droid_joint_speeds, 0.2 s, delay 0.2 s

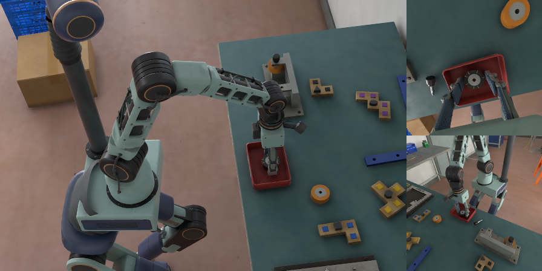R joints 17 16 32 117 -11 49 15, 428 86 852, 0 1 -100, 12 -99 -1, 62. Torso joints 222. Base. Camera 393 -1028 2455, -8 60 -80, 100 4 -7

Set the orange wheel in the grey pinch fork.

[0.13, 0.17, -0.11, -0.50, -0.04, 0.32, -0.28, 0.51, 0.000, 0.000, 0.000, 0.00]
